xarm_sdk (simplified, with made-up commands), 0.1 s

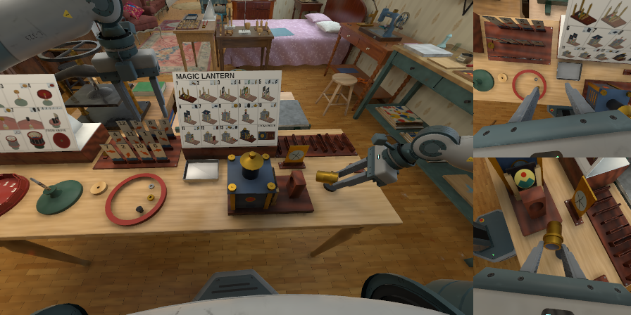R 440 -400 102, 22 36 -90, 84 -54 -1, 44. L 584 217 312, 0 0 -100, 18 -98 0, 68. Base. Camera 132 -7 620, 65 -5 -76, -8 -100 0
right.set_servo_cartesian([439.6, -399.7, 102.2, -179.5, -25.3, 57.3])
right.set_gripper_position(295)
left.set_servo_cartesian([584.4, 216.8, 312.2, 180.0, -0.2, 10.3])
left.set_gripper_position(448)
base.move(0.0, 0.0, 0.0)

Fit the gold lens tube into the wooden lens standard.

right.set_servo_cartesian([443.1, -377.8, 105.0, -179.6, -34.5, 71.3])
right.set_gripper_position(230)
left.set_servo_cartesian([584.6, 216.9, 312.1, 180.0, -0.2, 10.3])
base.move(0.1, 0.0, 0.0)
